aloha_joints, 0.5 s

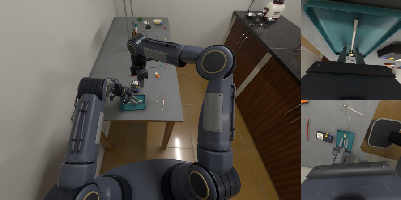R joints -8 50 30 68 -42 79 -59, 552 -30 251, 3 0 -100, -98 -22 -3, 38. L joints -15 78 -30 60 -123 -62 60, 600 14 21, -6 -62 -78, 100 -5 -4, 26. Torso joints 522. Camera 48 -11 767, 59 -9 -80, -14 -99 0
[-0.257, 1.361, -0.519, 1.039, -2.148, -1.077, 1.039, 0.23, -0.143, 0.880, 0.525, 1.195, -0.725, 1.380, -1.035, 0.35, 0.522]

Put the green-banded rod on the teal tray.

[-0.294, 1.268, -0.547, 1.086, -2.168, -1.125, 1.072, 0.23, -0.143, 0.879, 0.525, 1.196, -0.725, 1.379, -1.034, 0.35, 0.522]
